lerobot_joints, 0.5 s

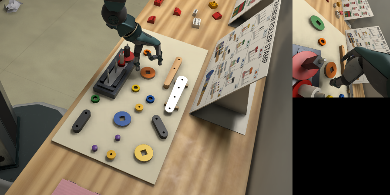R joints 14 78 103 -43 -31, 536 -122 55, 6 -33 -94, 98 18 -1, 48, tips 15 4 124, 15 89 126, 6 44 74. Torso joints 858. Base. Camera 289 -805 763, 22 59 -78, 97 -24 10
{"j1.pos": 13.8, "j2.pos": 78.5, "j3.pos": 103.4, "j4.pos": -42.9, "j5.pos": -31.1, "grip.pos": 50, "thumb_x.pos": 15.1, "thumb_y.pos": 3.9, "thumb_z.pos": 124.5, "index_x.pos": 15.2, "index_y.pos": 89.4, "index_z.pos": 125.7, "middle_x.pos": 5.7, "middle_y.pos": 43.8, "middle_z.pos": 74.4, "t1.pos": 858.1, "forward.pos": 0.0, "left.pos": 0.0, "turn_left.pos": 0.0}

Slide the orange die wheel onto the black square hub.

{"j1.pos": 13.8, "j2.pos": 83.0, "j3.pos": 99.2, "j4.pos": -42.8, "j5.pos": -29.9, "grip.pos": 43, "thumb_x.pos": 15.1, "thumb_y.pos": 8.9, "thumb_z.pos": 124.5, "index_x.pos": 15.2, "index_y.pos": 85.4, "index_z.pos": 125.7, "middle_x.pos": 5.7, "middle_y.pos": 43.8, "middle_z.pos": 75.0, "t1.pos": 858.2, "forward.pos": 0.2, "left.pos": 0.0, "turn_left.pos": 0.0}
